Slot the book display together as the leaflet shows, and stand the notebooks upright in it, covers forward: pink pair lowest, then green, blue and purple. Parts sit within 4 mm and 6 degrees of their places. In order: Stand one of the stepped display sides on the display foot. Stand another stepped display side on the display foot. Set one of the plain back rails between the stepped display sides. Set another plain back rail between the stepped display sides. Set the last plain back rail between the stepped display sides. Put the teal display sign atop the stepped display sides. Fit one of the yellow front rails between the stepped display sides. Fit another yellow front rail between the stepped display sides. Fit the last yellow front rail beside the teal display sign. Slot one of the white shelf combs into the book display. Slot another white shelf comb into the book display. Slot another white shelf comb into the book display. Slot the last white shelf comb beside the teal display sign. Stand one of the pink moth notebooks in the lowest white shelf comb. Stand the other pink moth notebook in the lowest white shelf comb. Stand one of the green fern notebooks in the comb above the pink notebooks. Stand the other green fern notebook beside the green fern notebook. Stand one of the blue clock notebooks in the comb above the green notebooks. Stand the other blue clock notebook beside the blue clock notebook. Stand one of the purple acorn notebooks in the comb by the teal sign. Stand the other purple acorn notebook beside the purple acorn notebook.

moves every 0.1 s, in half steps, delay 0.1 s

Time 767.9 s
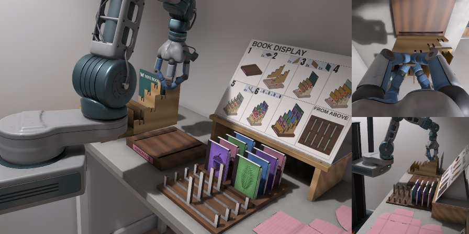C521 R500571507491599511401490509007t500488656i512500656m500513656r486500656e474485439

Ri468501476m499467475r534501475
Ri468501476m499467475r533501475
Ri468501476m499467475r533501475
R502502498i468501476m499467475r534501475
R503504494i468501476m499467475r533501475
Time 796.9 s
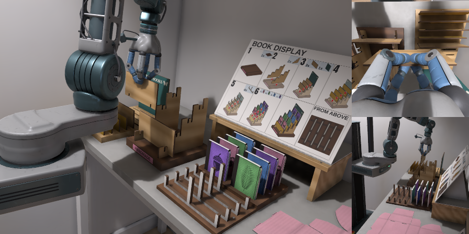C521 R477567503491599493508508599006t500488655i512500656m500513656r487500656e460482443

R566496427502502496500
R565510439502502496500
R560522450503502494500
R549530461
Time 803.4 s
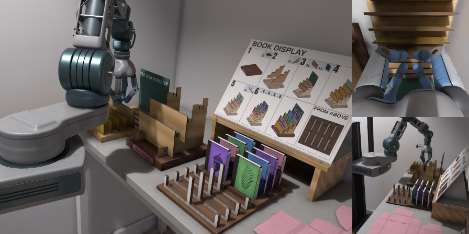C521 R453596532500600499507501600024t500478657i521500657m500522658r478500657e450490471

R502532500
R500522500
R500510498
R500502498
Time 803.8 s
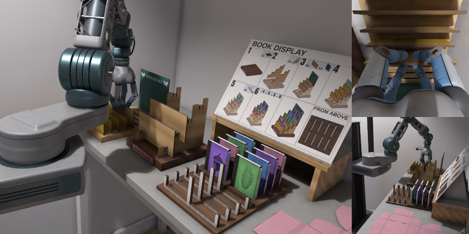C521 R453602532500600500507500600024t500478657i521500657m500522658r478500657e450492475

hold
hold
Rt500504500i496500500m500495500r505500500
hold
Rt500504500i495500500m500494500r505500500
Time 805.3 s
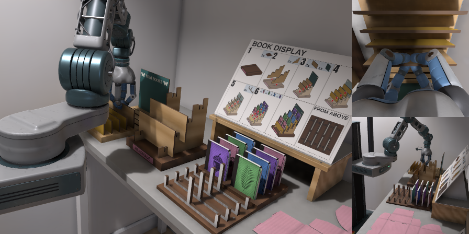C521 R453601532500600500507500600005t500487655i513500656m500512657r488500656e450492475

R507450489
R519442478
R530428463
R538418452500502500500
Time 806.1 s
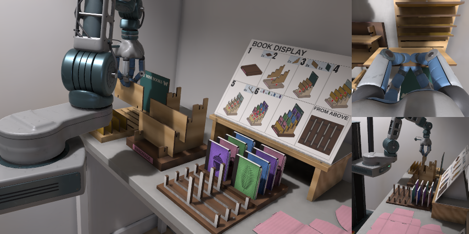C521 R463573519500600501508499600005t500487655i512500656m500512656r488500656e453483451

R561432438
R573448438498502500500
R585468439
R591486444
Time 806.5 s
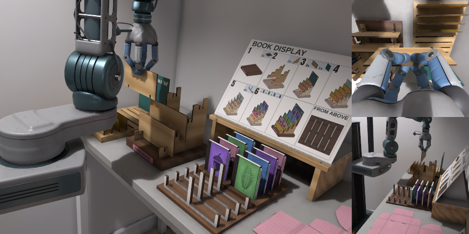C521 R478558504500600501509499600005t500487655i512500656m500512656r488500656e457482435

R592502448
R588512453500502498500
R579516458
R564518467
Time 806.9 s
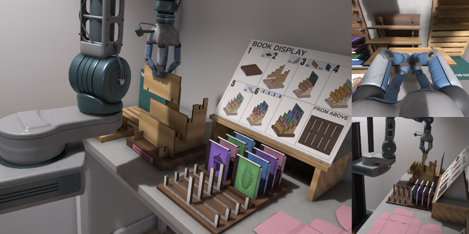C521 R495558495500600501509499600005t500487655i512500656m500512656r488500656e461482432

R553520476
R538522484
R521522494
R508518501
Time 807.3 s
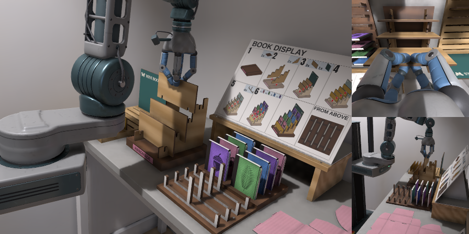C521 R508563489500600501510499600005t500488655i512500656m500512656r488500656e466482432

hold
hold
hold
hold
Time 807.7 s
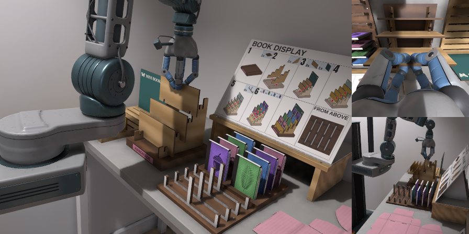C521 R508565489501600501510499600005t500488655i512500656m500512656r488500656e467482432

R500502500
R502506502
R504510502
R504510504502500498500
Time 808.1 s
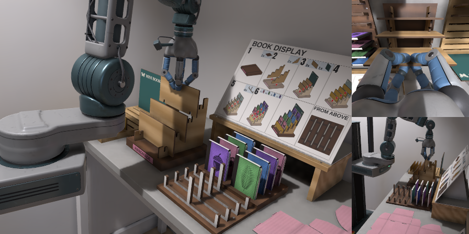C521 R508566490501600501509499600005t500488655i512500656m500512656r488500656e467482433

R502510502
R502510500
R502512500
R502512502
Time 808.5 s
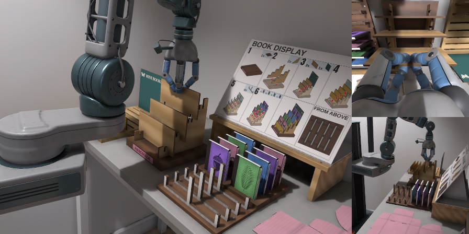C521 R509568490501600502509498600005t500488655i512500656m500512656r488500656e467482433

R500510500
R500510500
R500512500
R500512500
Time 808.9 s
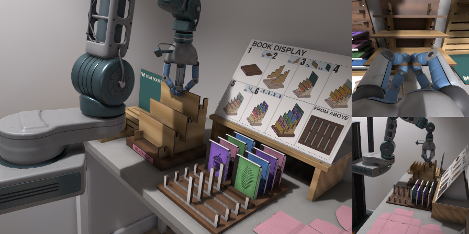C521 R509571490501600502509498600005t500488655i512500656m500512656r488500656e468482434

R500510500
R500510500
R500512500
R500512500
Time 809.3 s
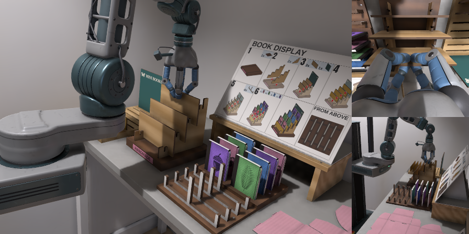C521 R509573490501600502509498600005t500488655i512500656m500512656r488500656e468482434

R500510498
R500506500
R500502500
hold
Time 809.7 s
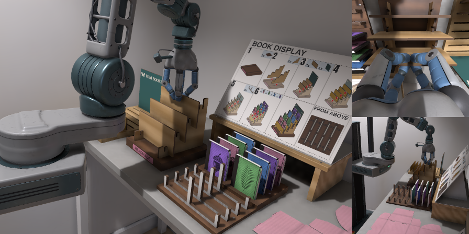C521 R509575490501600502510498600005t500488655i512500656m500512656r488500656e469483435

hold
R500500500
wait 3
Rt500513493i477501485m500476485r523501485
Rt500503498i494500497m500494497r506500497
Rt500498500i502500500m500502500r498500500
Rt500497500i503500500m500503500r497500500
Rt500496500i504500500m500504500r496500500
hold
hold
Ri502500500m500503500r498500500
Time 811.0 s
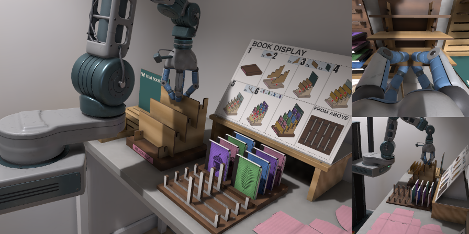C521 R509575490501600502509498600016t500482656i518500657m500517657r483500657e469483435

R500496500t500499501i502500500m500503500r497500500
R500482500t500498501i503500500m500503500r497500500
R498466504t500497501i502500501m500502500r497500501
R492456517i502500501
R486452539
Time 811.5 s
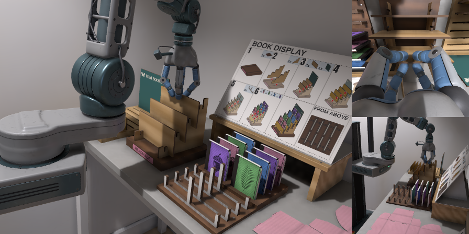C521 R509570491501600502510498600022t500480657i521500657m500520657r480500657e467482434

R477448562498498502500m500501500
R469448577
R466460589
R463476595
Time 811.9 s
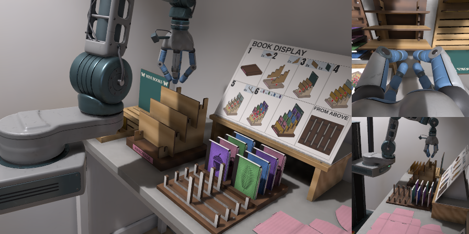C521 R504560502501600501509499600023t500479657i521500657m500521657r479500657e467483441

R461496596
R461512596
R461520594500498500500
R463524595
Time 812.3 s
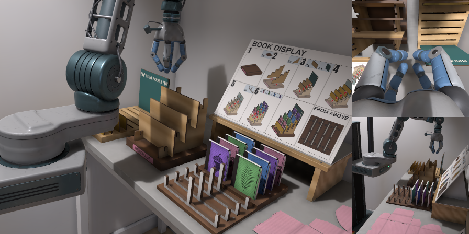C521 R496558522501600500509500600023t500479657i521500657m500521657r479500657e466487456

R463526595
R464528593
R466528589
R469528579
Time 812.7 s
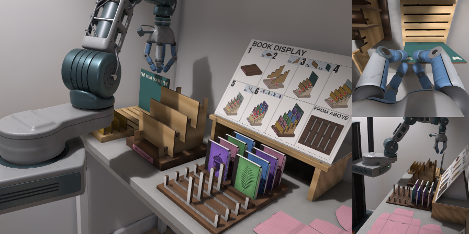C521 R487564544500600500508500600023t500479657i521500657m500521657r479500657e463497478

R475526564
R483526544502498500500
R491528523
R499530508
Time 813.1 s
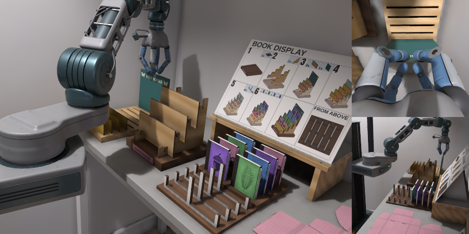C521 R482569556500600500507500600023t500479657i521500657m500521657r479500657e462504487

R500530502
R500526500
R500516500
R500504498
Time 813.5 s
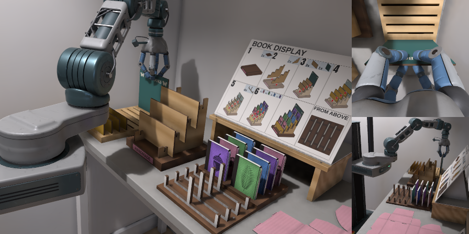C521 R482576557500600500507500600023t500479657i521500657m500521657r479500657e462505488

hold
hold
hold
hold
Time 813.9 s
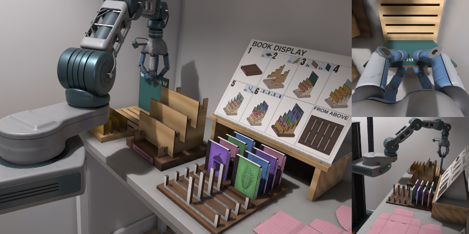C521 R482576557500600500507500600023t500479657i521500657m500521657r479500657e462505488

hold
hold
hold
hold
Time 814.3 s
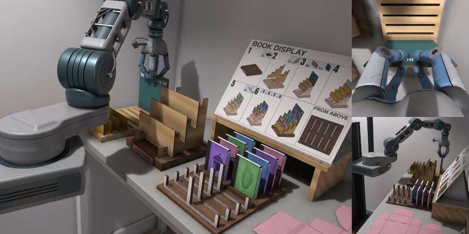C521 R482576557500600500507500600023t500479657i521500657m500521657r479500657e462505488

hold
R502500502498500502500
R504502504496500504500
R504502504
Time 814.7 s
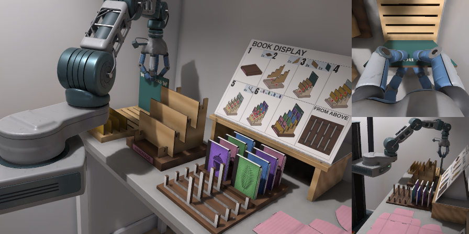C521 R482576557500600500507500600023t500479657i521500657m500521657r479500657e462506488

hold
hold
hold
hold
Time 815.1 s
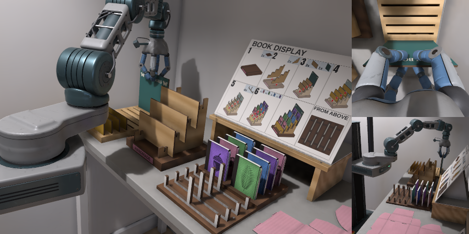C521 R483576558499600498507502600023t500479657i521500657m500521657r479500657e463507490

Rt500504500i495500500m500496500r505500500
hold
Rt500504500i495500500m500496500r505500500
Rt500504500i495500500m500496500r505500500
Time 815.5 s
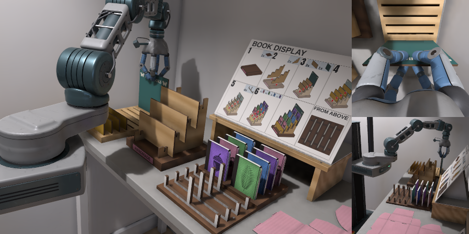C521 R483576558499600498507502600018t500482657i518500658m500519657r482500658e463507489

Rt500504500i495500500m500496500r505500500
Rt500504501i497500500m500496501r501500500
Rt500501500i498500499m500499500r502500499
Rt500509495i484500491m500486492r517500491
Rt500517488i471500480m500473481r530500480
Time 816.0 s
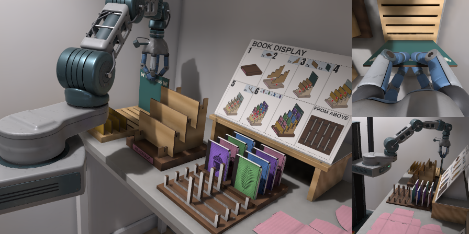C521 R483576558499600498507502600011t500485658i515500658m500515658r485500658e463507489

Rt500523484i464500472m500465473r537500472
R500488500i465500474m500467475
R500468500t500521486m500468476
R505454494r535500474
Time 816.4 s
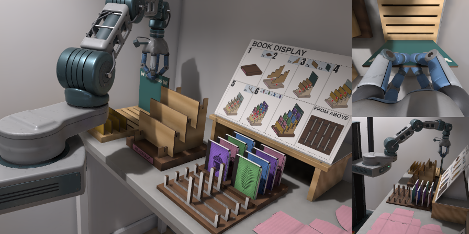C521 R483575558499600498507502600005t500488656i512500656m500512656r488500657e463507490

R512448485500502500500
R527444471
R543438452502502500500
R559438440502502498500e508462463
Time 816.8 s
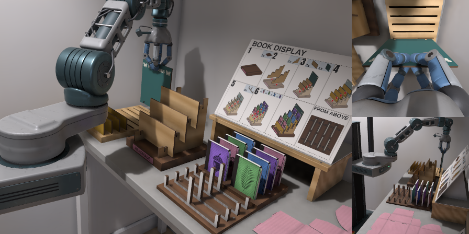C521 R488562552499600499508501600005t500488656i512500656m500512656r488500657e465503485

R568442433500502498500e498466464
R561442436e498472466
R558432434500502500500e512478465
R554422431
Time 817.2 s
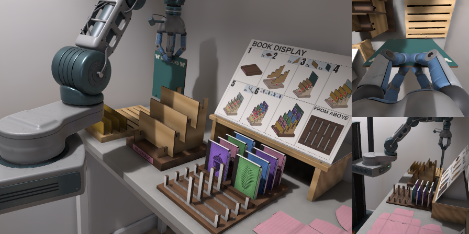C521 R500551540500600500509500600005t500488655i512500656m500512656r488500657e465497479

R546420431
R540422428
R536424426
R535428421
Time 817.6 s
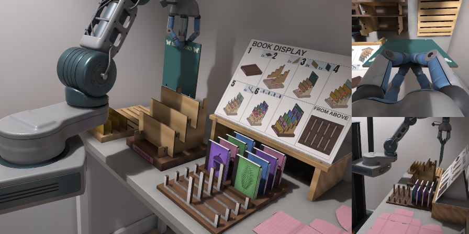C521 R509534525500600501510499600005t500488655i512500656m500512656r488500657e469494471

R532436415
R522452410
R512476411
R505500422
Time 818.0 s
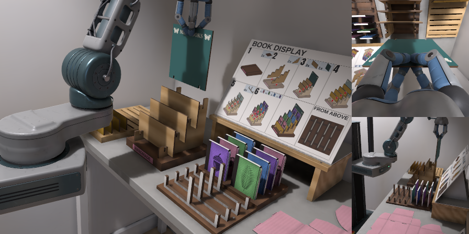C521 R515522507500600501510499600005t500488655i512500656m500512656r488500657e472490461

R501520440
R498530460
R500532482
R500524496
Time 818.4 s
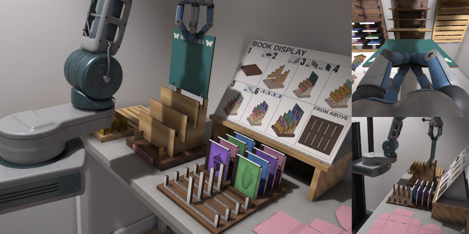C521 R516528496500600500510500600005t500488655i512500656m500512656r488500657e466484448

hold
R500502500
hold
hold
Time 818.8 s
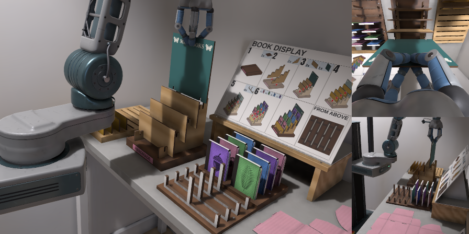C521 R516529496500600500510500600005t500488655i512500656m500512656r488500657e465484448

R502500500
R504504502
R506506503
R506508503
R506508503502498498500
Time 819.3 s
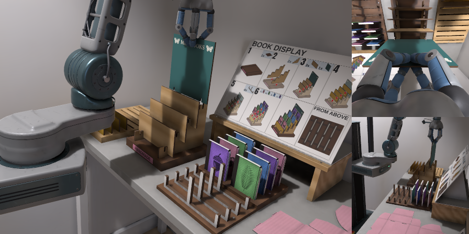C521 R517531496500600500510500600005t500488655i512500656m500512656r488500657e466484448

R504508504t500520487i466500475r535500473
R502510502
R502510502
R502510500
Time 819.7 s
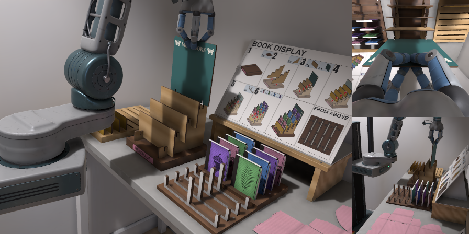C521 R518533497500600501509499600005t500488656i512500656m500512656r488500657e466484448

R500510500
R500510500
R500510502
R500512500
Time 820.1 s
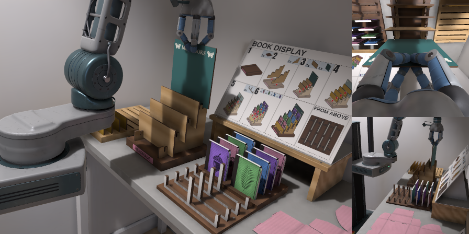C521 R518535497500600501509499600005t500488656i512500656m500512656r488500657e466484448

R500512500
R500510498
R500510498
R500510500
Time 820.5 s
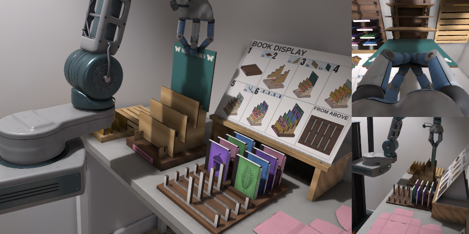C521 R518537497501600501509499600005t500488656i512500656m500512656r488500657e465484448

R500510500
R500510500
hold
hold
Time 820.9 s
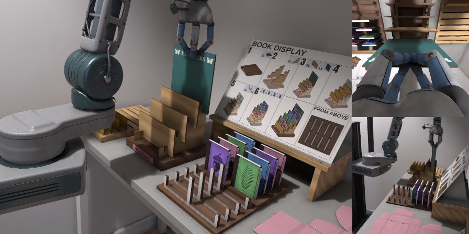C521 R518539497501600501509499600005t500488655i512500656m500512656r488500657e465484448

R500500500500500500500
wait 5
Rt500511494i480500488m500481488r521500487
Rt500501499i498500499m500498499r502500499
Rt500498500i502500500m500502500r498500500
Rt500496500i504500500m500504500r496500500
Rt500496500i504500500m500504500r496500500
hold
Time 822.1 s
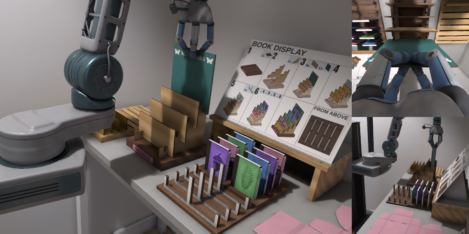C521 R518539497501600501509499600013t500484656i516500657m500516656r484500657e465484448

hold
Rt500499500i503500500m500501500r497500500
R500492500t500498501i503500500m500502501
R500478500t500498501m500502501
R492464503502500500500t500498501m500502501r498500500
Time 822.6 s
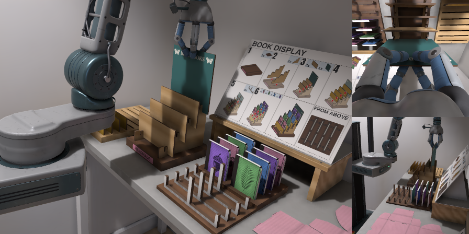C521 R518537497501600501509499600019t500481657i520500657m500519657r480500657e465484448

R475456507504500498500i501500500
R450454517507500495500
R423456522509500493500t500499500m500501500
R405470524511500493500
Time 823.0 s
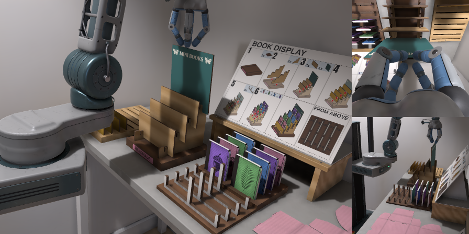C521 R510529499503600505509495599021t500480657i521500657m500520657r479500657e462483447

R397488523511500493500
R397506521509500495500
R398522517506498497500
R398532515506498497500
